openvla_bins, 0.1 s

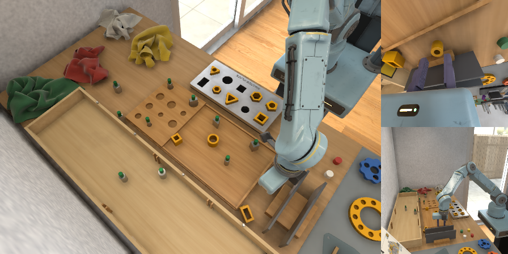R 242 139 698, 8 54 84, 78 -56 28, 33. Base. Camera 737, -3 -50 -87

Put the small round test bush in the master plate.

128 128 129 128 128 127 116 128 128 128
